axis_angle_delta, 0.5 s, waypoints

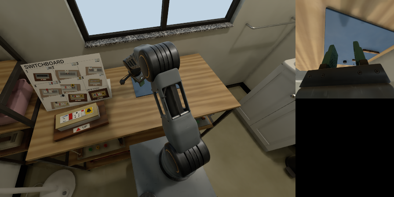R 571 55 94, 10 -20 -97, 88 48 -1, 42. Base. Camera 9 148 713, 55 -15 -82, -26 -97 0

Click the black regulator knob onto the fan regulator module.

position: 6.5 -17.6 -1.0; rotation: -0.58 -0.41 0.71 16.0
